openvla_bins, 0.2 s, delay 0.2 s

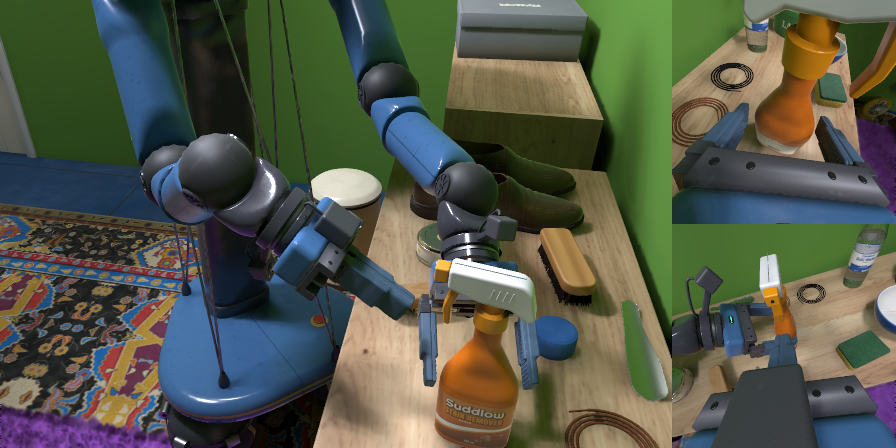R 62 80 610, 81 59 6, -32 52 -79, 0. L 152 160 638, -4 89 -46, -100 -2 4, 94. Camera 564, 0 -84 -54

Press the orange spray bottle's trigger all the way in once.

129 128 129 128 128 128 1 128 129 128 128 128 128 146
